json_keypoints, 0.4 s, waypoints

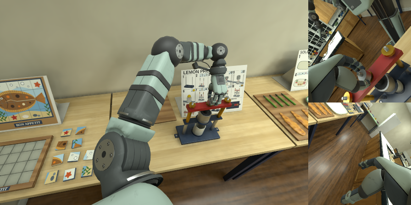R 444 -220 1182, 0 0 -100, 91 -42 0, 81, tips 13 -8 103, 20 86 105, 5 88 106, -9 34 55. L 493 346 1127, -1 0 -100, 30 95 0, 24, tips 12 -20 104, 20 -56 105, 5 -56 105, -8 -36 47. Base. Head 65 46. Camera 89 74 1553, 29 63 -73, 91 -42 0
{"right": {"points": [444.1, -219.6, 1302.3, 398.5, -198.6, 1182.2, 489.6, -241.1, 1182.3], "thumb": [12.9, -8.4, 103.5], "index": [20.1, 85.8, 105.4], "middle": [5.0, 87.9, 105.5], "ring": [-8.5, 33.6, 55.1]}, "left": {"points": [494.2, 346.3, 1247.4, 500.0, 366.9, 1127.4, 486.7, 325.4, 1127.5], "thumb": [11.9, -19.8, 104.5], "index": [20.5, -56.3, 105.1], "middle": [5.1, -55.7, 105.1], "ring": [-8.2, -36.5, 47.2]}, "base": [0.0, 0.0, 0.000], "head": [1.137, 0.809]}

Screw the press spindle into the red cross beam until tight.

{"right": {"points": [443.9, -219.6, 1302.4, 398.4, -198.5, 1182.4, 489.5, -241.0, 1182.5], "thumb": [12.8, -8.4, 103.5], "index": [20.1, 87.5, 105.5], "middle": [4.9, 88.0, 105.5], "ring": [-8.5, 33.4, 55.0]}, "left": {"points": [494.3, 344.6, 1247.2, 491.4, 370.2, 1127.3, 495.4, 319.4, 1127.2], "thumb": [12.1, -14.7, 104.5], "index": [20.4, -61.9, 105.2], "middle": [5.1, -61.3, 105.1], "ring": [-8.2, -36.0, 48.2]}, "base": [0.1, 0.0, 0.000]}
